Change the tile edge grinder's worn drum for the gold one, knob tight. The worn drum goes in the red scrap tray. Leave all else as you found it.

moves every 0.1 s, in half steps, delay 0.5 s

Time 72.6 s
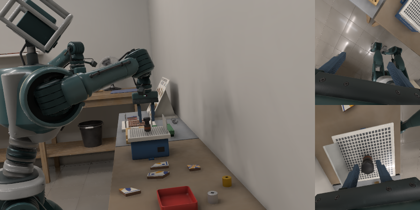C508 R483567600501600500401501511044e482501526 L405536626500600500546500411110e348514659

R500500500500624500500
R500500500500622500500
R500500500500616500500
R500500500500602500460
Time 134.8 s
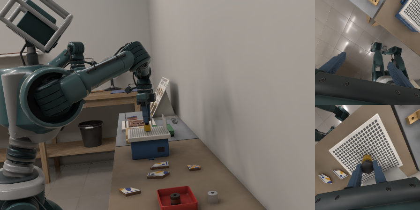C508 R483567600501600499547500588028e479496527 L405536626500600500546500411110e348514659

R499500502500532500516
R499500502500512500500
hold
hold
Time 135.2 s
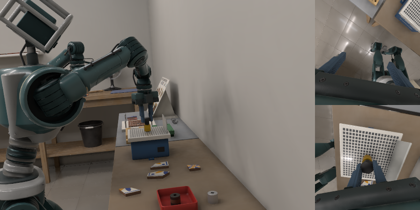C508 R483567600500600500595500531028e476492529 L405536626500600500546500411110e348514659

R501500498500494500500
R500500500500458500500
R500500500500418500500
R500500500500392500500
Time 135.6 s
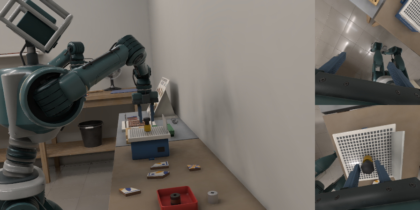C508 R482567600500600500599500517044e475491529 L405536626500600500546500411110e348514659

R500500500500382500500
R500500500502378501500
R502500501502376501500
R500500500500376500500
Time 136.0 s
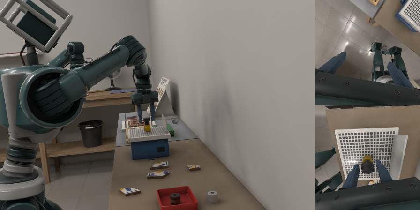C508 R482567600500600500590500544044e477493528 L405536626500600500546500411110e348514659

R500500500501376498500
R500500500500376500500
R500500500500376500500
R500502500500376500500
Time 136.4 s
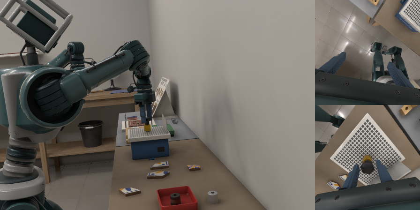C508 R482567600500600500524500597044e480497527 L405536626500600500546500411110e348514659

R498502499502374501500e506508496
R500500500502374501500
R500498500501376498500
R500500500501376498500
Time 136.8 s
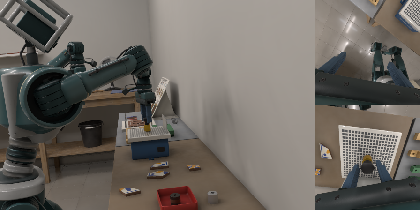C508 R483567600500600500439501580044e482501526 L405536626500600500546500411110e348514659

R500500500500376500500
R500500500500376500500
R500500500500376500500
R500502500500376500500
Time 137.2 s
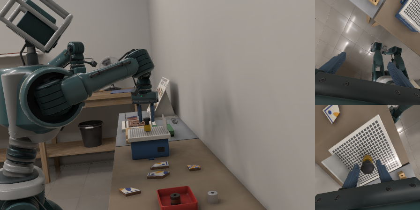C508 R482567600501600500400501502044e483504526 L405536626500600500546500411110e348514659

R500500500500376500500
R500500500500376500500
R500500500500378500500
R500500500500384500500
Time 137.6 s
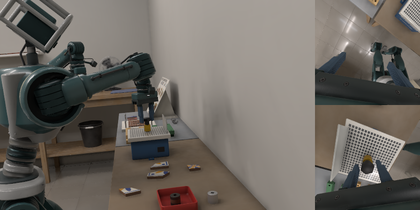C508 R482567600500600500436500423044e484507525 L405536626500600500546500411110e348514659

R500502500500398500460
R500500500500436500460
R500500500500476500462
hold
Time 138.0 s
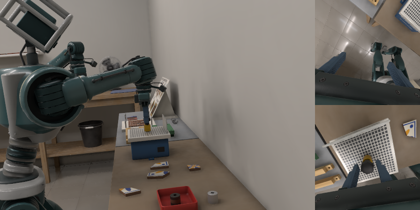C508 R482567600500600500520500402044e485510525 L405536626500600500546500411110e348514659

hold
hold
R500500500500544500500
R500500500500590500500e498486499
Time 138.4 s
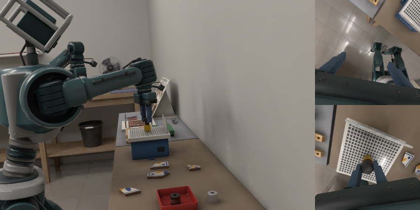C508 R482567600500600500564500423029e485511525 L405536626500600500546500411110e348514659

R500500500500614500500
R500500500500620500500
R500500500500624500500
R500500500500624500500
R500500500500624500500
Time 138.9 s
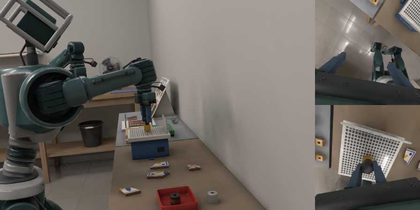C508 R482567600500600500537500407028e485510525 L405536626500600500546500411110e348514659

R501500498499624502500
R501500498499624502500e496484501
R501500498499624502500
R499500497499624502500
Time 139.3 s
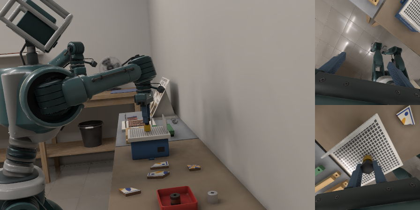C508 R482568600501600500453500412028e485508525 L405536626500600500546500411110e347514659

R499500497499624502500
R499500497499624502500
R499500497499624502500
R498500499499624502500
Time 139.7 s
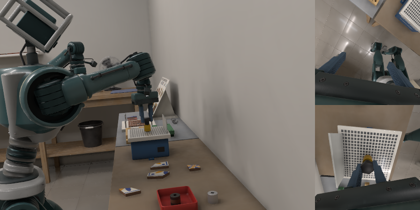C508 R482568600501600500402501482028e484505526 L405536626500600500546500411110e348514659

R498500499499624502500e489478501
R498500499501624503500
R498500499501624503500
R498500499501624503500
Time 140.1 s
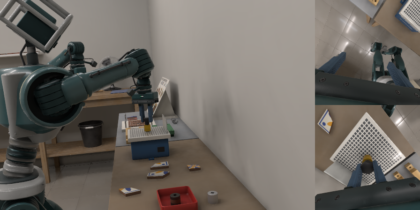C508 R483568600501600500424501565028e483502526 L405536626500600500546500411110e348514659

R498500499501624503500
R498500499502624501500
R500500500502620501500
R500500500502608501500
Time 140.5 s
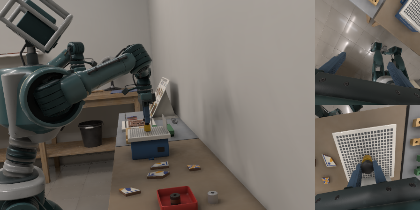C508 R483568600501600499504501600028e480498527 L405536626500600500546500411110e348514659

R500500500502590501500
R500500500502560501500
R500500500500532500516
R500500500500514500500
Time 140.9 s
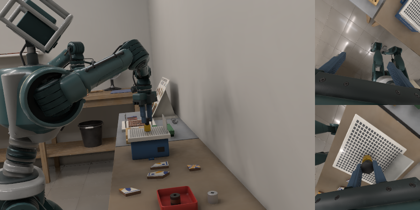C508 R483568600501600499579500561028e478494528 L405536626500600500546500411110e348514659

R500500500502504501500
hold
R499500502502492501500
R499498502500458500500
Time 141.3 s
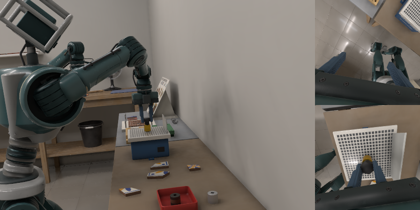C508 R482568600500600499598500518033e476492529 L405536626500600500546500411110e348514659

R500500500500420500500
R503500499500392500500
R502500501500380500500
R500500500501376498500
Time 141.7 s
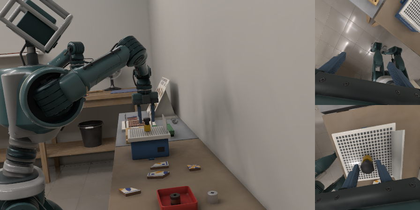C508 R482568600500600500598500518044e476492528 L405536626500600500546500411110e348514659

R498500499502376501500
R500500500500376500500e508512496
R502500501500376500500
R499500502501376498500
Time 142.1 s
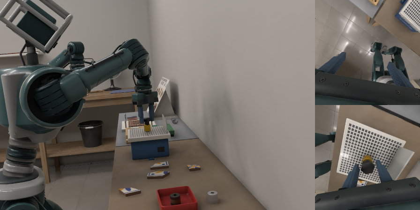C508 R483567600500600500564500577044e479496527 L405536626500600500546500411110e348514659

R498500499500376500500
R498500499500376500500
R500500500500376500500
R500502500502376501500
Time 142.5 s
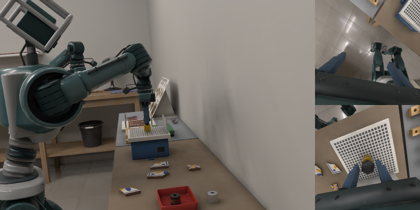C508 R483567600500600500479500598044e481499527 L405536626500600500546500411110e348514659

R500500500502376501500
R500500500500376500500
R500500500501376498500
R500502500500376500500
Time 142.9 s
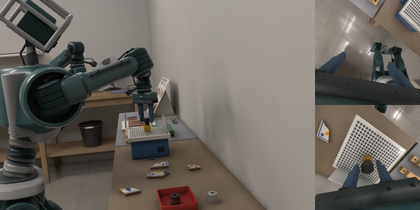C508 R482567600501600500411501545044e483503526 L405536626500600500546500411110e348514659

R500500500500376500500
R500500500500374500500
R498500499500374500500
R500500500500376500500e501504498
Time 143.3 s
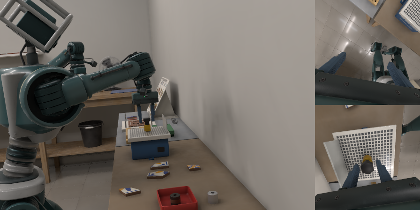C508 R482568600501600500409501459044e484506525 L405536626500600500546500411110e348514659

R500500500500378500500
R500500500500384500500
R500500500500398500460
R500500500500438500460
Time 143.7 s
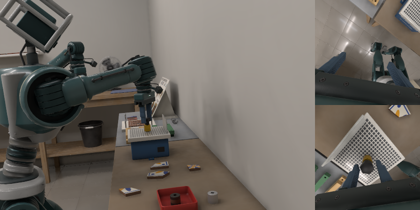C508 R482568600500600500476500403044e485509525 L405536626500600500546500411110e348514659

R500500500500476500460
hold
hold
hold
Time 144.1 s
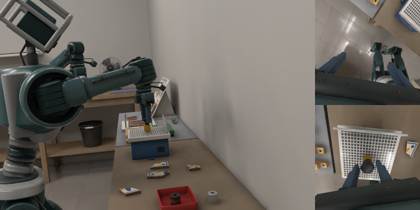C508 R482568600500600500555499416041e485510525 L405536626500600500546500411110e348514659

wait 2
R500500500500532500500
R500500500500566500500
R500500500500594500500
R500500500500608500500
R500500500500614500500
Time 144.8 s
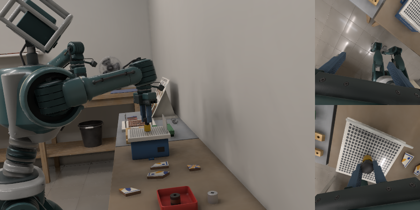C508 R482568600500600500564499423028e485511525 L405536626500600500546500411110e348514659

R500500500500614500500e497488503
R501500498500614500500
R501500498500616500500
R501500498500616500500
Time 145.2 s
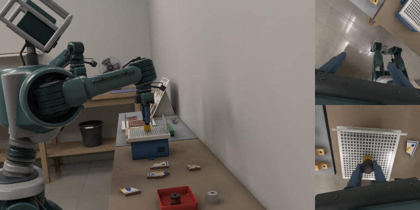C508 R482568600500600500518500402028e485510525 L405536626500600500546500411110e348514659

R501500498500616500500
R501500498499616502500e496484501
R501500498499616502500
R501500498499614502500
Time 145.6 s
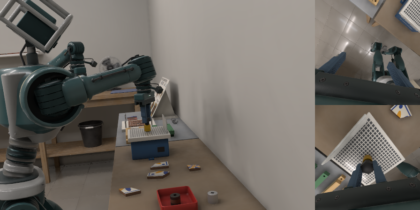C508 R482568600501600500440500420028e484507525 L405536626500600500546500411110e348514659

R499500497499614502500
R499500497499616502500
R499500497499616502500
R499500497499614502500
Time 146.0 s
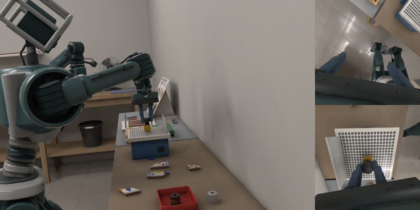C508 R482568600501600500400501491028e483504526 L405536626500600500546500411110e348514659

R499500497499614502500e491480501
R498500499499616502500
R498500499499616502500
R498500499501616503500
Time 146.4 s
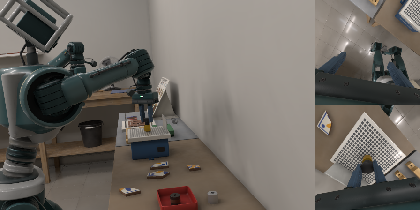C508 R483568600501600500426501567028e482502526 L405536626500600500546500411110e348514659

R498500499502612501500
R498500499502600501500
R497500501502588501500
R499500502500576500500
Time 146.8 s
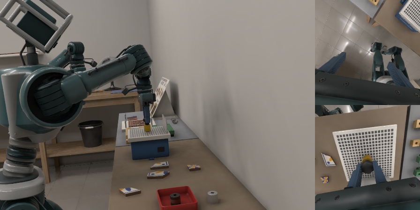C508 R483568600501600499500501600028e480498527 L405536626500600500546500411110e348514659

R499500502502568501500
R499500502502558501500
R499500502500550500500
R499500502500542500500
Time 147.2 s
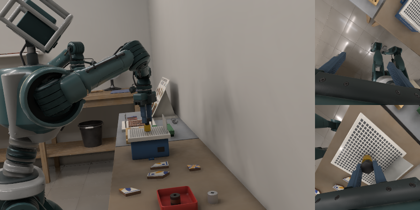C508 R483568600501600499569500573028e479495528 L405536626500600500546500411110e348514659

R499500502500534500500
R499500502500522500500
hold
hold
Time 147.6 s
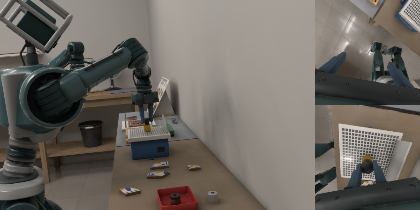C508 R483568600501600500593500536028e477493528 L405536626500600500546500411110e348514659

R499500502500506500520
hold
hold
hold
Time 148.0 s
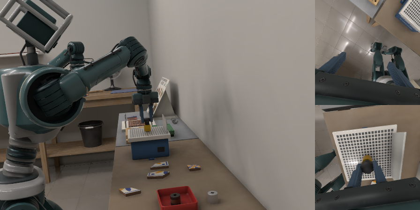C508 R483568600501600500598500520028e477493528 L405536626500600500546500411110e348514659

R503496499
R500482500
R500462500
R500436500500498500500
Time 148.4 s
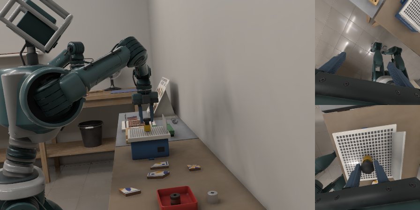C508 R482568600500600500598500518044e477493529 L405536626500600500546500411110e348514659

R502420501
R502426501502498501500
R500448500
R501474498499498502500
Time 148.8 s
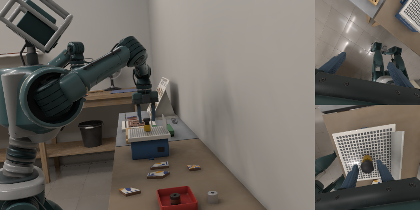C508 R482565600501600500598500517048e476491528 L405536626500600500546500411110e348514659

hold
R500500500
hold
hold
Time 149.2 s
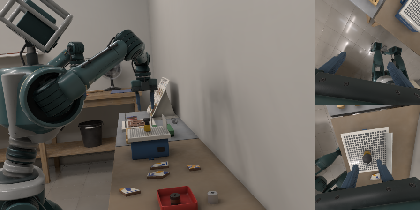C508 R482551600500600501598500519048e474485526 L405536626500600500546500411110e348514659

hold
hold
hold
hold
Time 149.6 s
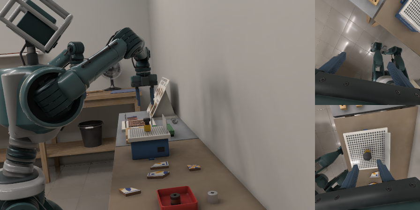C508 R483548600500600500598500519048e474485526 L405536626500600500546500411110e348514659

hold
hold
hold
hold
